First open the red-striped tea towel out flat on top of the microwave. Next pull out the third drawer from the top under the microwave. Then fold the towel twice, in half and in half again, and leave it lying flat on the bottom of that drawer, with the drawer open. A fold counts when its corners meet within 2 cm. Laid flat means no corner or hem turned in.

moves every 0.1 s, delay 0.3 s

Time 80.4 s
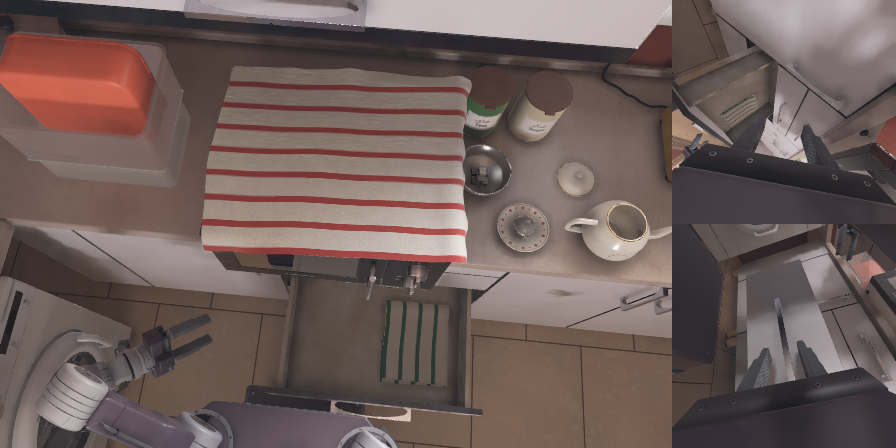C571 R531918238442504581500400505045e561854190 L424837298577542548509418557060e388748254

hold
hold
R500502500
hold
R501501500
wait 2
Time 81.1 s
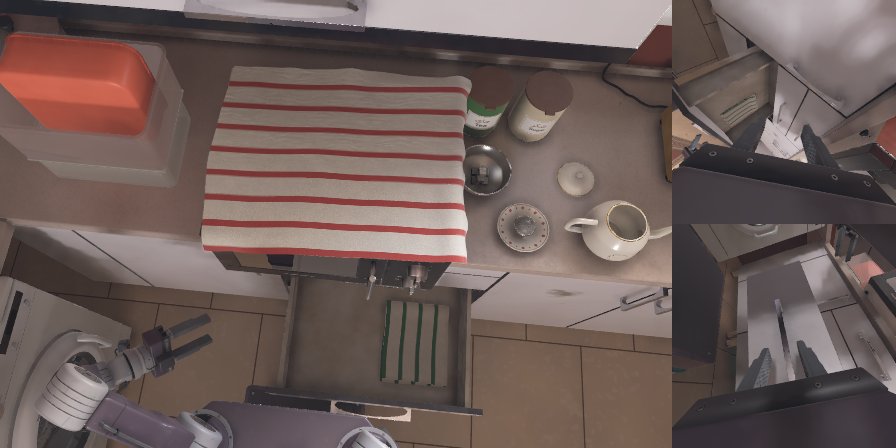C571 R532918237442504581500400505045e561854190 L424837298577542548509418557060e388748254

hold
R501500499 L501498499
R501497499e501495500 L501495499e498498502
R500493499e500491501 L501491499e497494502
R500489499e500488501 L500488499e496491503
R501487499e501485500 L500486499e497488502
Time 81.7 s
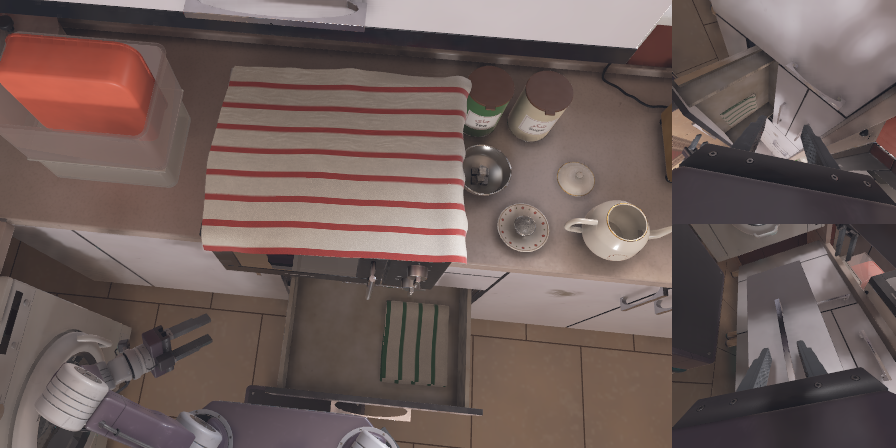C571 R532918237442504581500400505045e561854190 L424837298577542548509418557060e389748254

R501484500e501482500 L501483499e498485502
R501480500e502478500 L501479499e498482502
R501477499e503475499 L501476499e499479502
R500475499e504472497 L501474499e501478500
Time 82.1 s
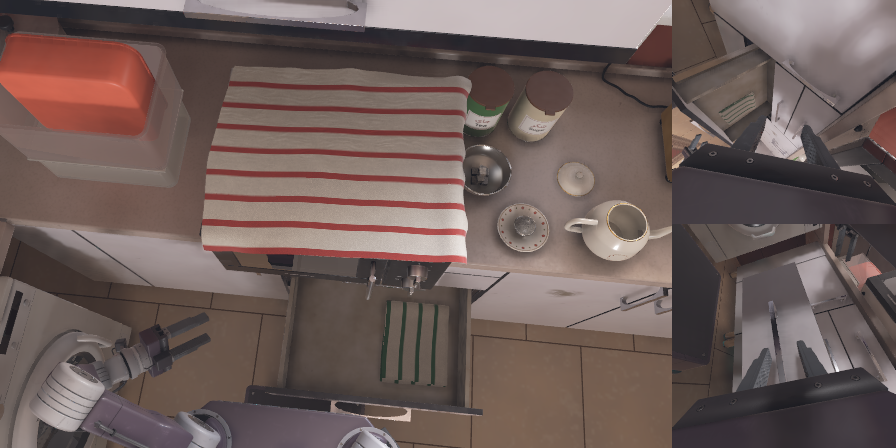C571 R532913237441504581500400505045e561849190 L424832298577542548509418557060e388743254

R500474499e506471496 L501473499e502477500
R501478499e503475499 L501476499e499480501
R501479499e501478500 L501478499e498481502
R501479499e501478501 L501479499e497481502
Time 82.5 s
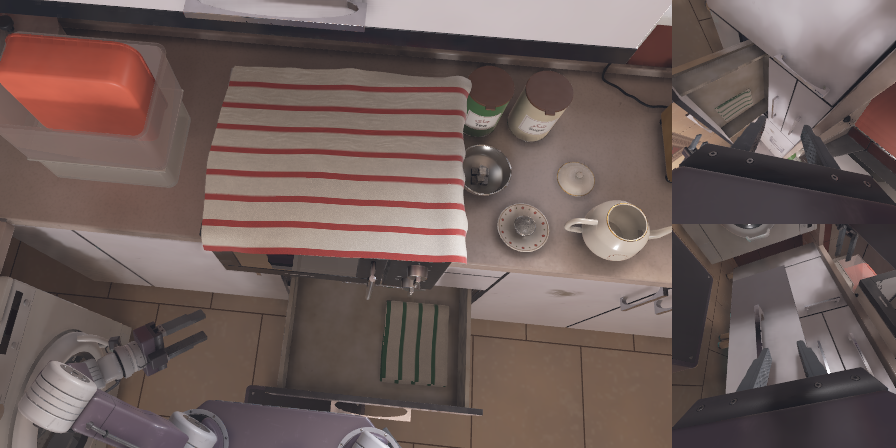C571 R532903237442504581500400505045e561839190 L424822298577542548509418557060e389733254

R501478499e502476500 L501477499e498480502
R501479499e502477500 L501477498e498480502
R501480499e500479501 L501479498e497482502
R500480499e500479501 L501479499e497482503
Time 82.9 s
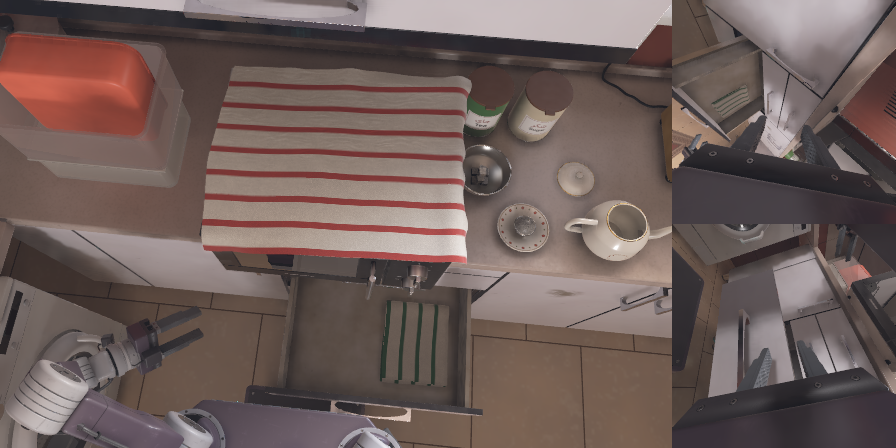C571 R532893237442504581500400505045e562829189 L424812298577542548509418557060e390723253

R500479499e501477500 L500478499e498481502
R501480500e501478500 L501478499e498481502
R501479499e502477500 L501478499e498481502
R501480499e501478500 L501479499e497481503
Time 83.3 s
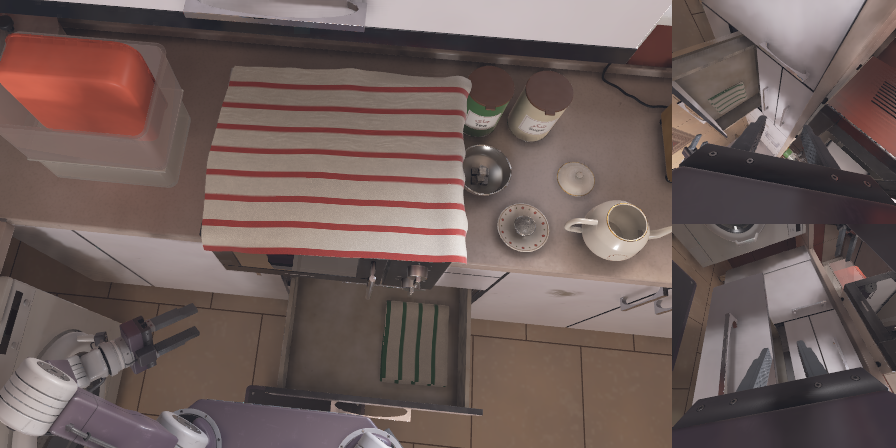C571 R532884237441504581500400505045e562819189 L424803297577542548509418557060e390714253

R501479499e502477500 L501478499e498481502
R501479499e502478500 L501478499e498481502
R501480499e501478500 L501479499e497482503
R501479499e501478500 L501478499e498481502
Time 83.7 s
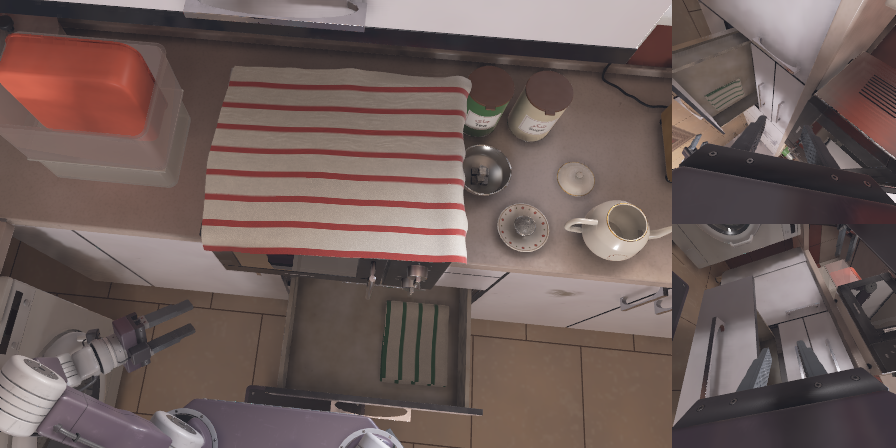C571 R532875237441504581500400505045e562810189 L424794298577542548509418557060e390704253

R501480499e501478500 L501478499e498481502
R501481499e501479501 L501479498e497482502
R501480499e501478500 L501478498e498481502
R501480499e501478500 L501479499e497481503
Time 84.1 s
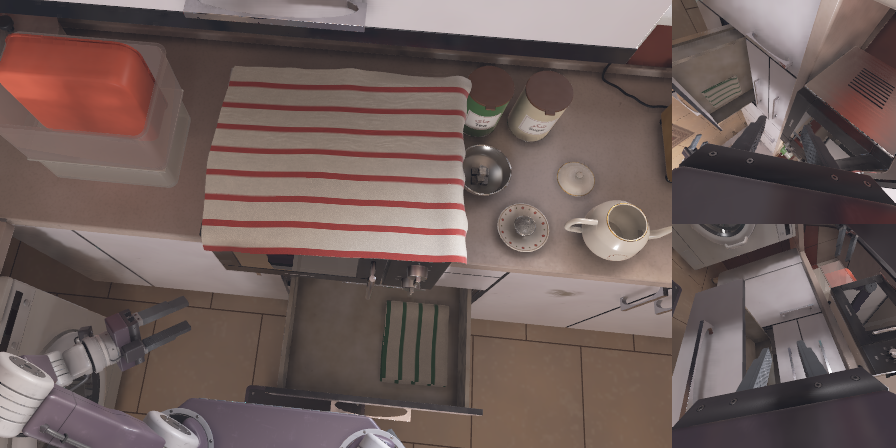C571 R532865237442504581500400505045e562801189 L424784298577542548509418557060e390695253

R501479499e501477500 L501478499e497481503
R500478499e502476500 L501478499e498480502
R501478499e502476500 L501477499e498480502
R501479499e501477500 L501478498e498481502
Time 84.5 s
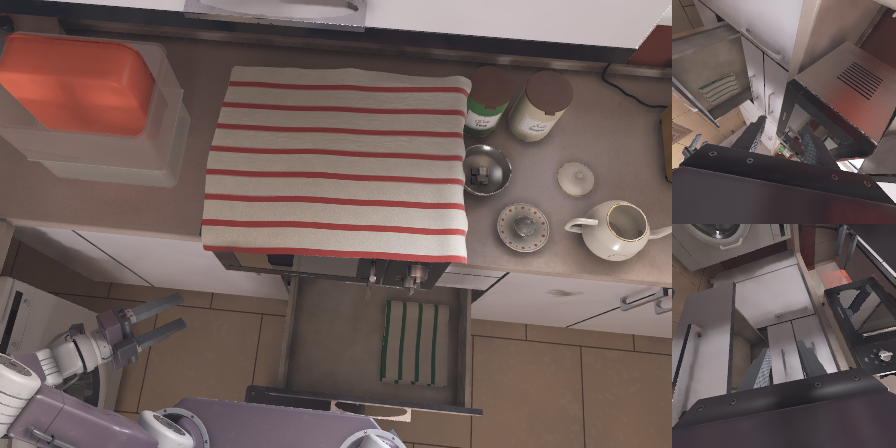C571 R532856237442504581500400505045e562792189 L424775298577542548509418557060e390686253

R501480499e501478500 L501478498e497481502
R501479499e502477500 L501477499e498481502
R501479499e501478500 L501478499e498481503
R501480499e501478500 L501479499e497481503
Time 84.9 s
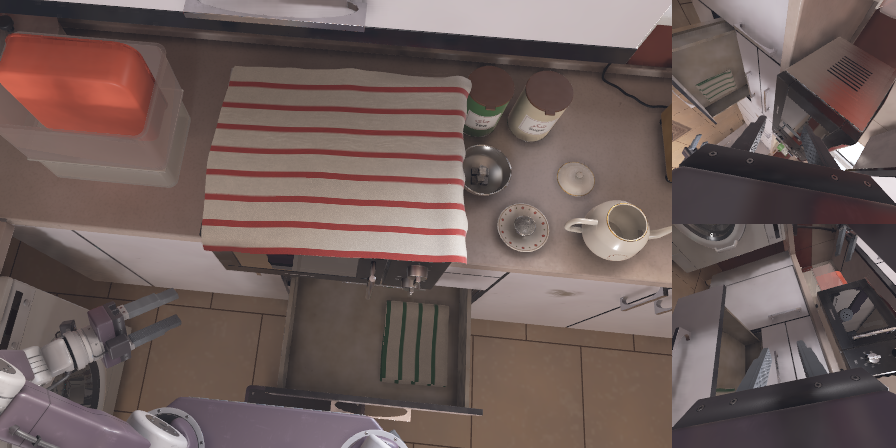C571 R532846237442504581500400505045e562782189 L424765298577542548509418557060e390676253

R501480499e501478500 L501479498e497481503
R501479498e501477500 L501478498e498481502
R501479498e501478500 L502478499e498481503
R501479499e502477500 L502477499e499480502
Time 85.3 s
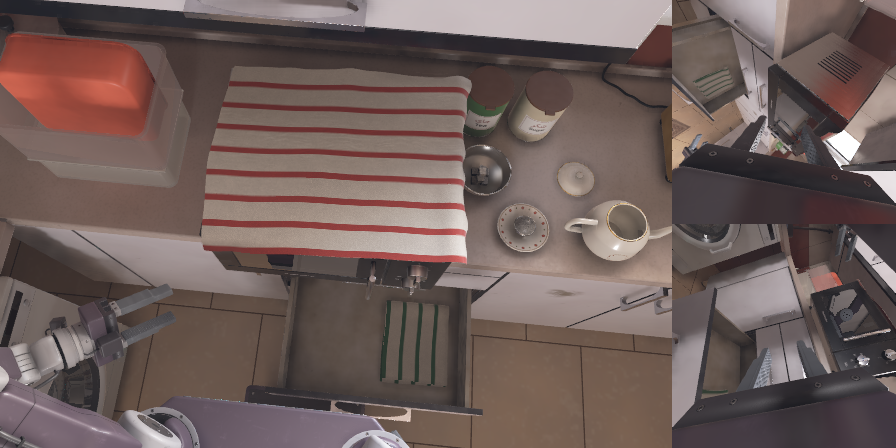C571 R532837237442504581500400505045e562773189 L424756298577542548509418557060e390667253

R501479499e502477500 L501477499e498481502
R501481499e500479501 L501480498e496482503
R501484499e497484504 L501483498e493485505
R501488499e497487504 L501486499e493488505
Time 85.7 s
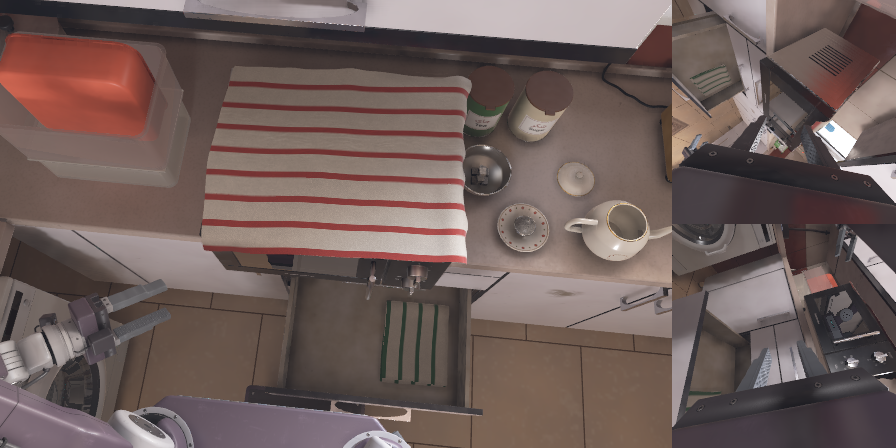C571 R532827237442504581500400505045e562763189 L424747298577542548509418557060e390657253

R501491499e499490502 L501490499e496492504
R501494499e502492500 L501493499e498496502
hold
L502498498
